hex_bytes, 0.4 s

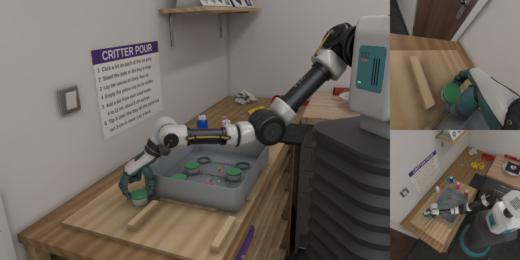R -202 518 947, 0 100 0, -98 0 -20, 51, tips 15 15 124, 24 81 126, 7 80 125, -10 40 63, -21 39 57. Base. Camera 568, -1 32 95, 100 4 0

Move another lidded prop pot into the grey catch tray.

80C7743FA7FB8097BBA157F88177FD7FA7CD7F57F37D17FB8017FF7CF8007FE7DD800800800
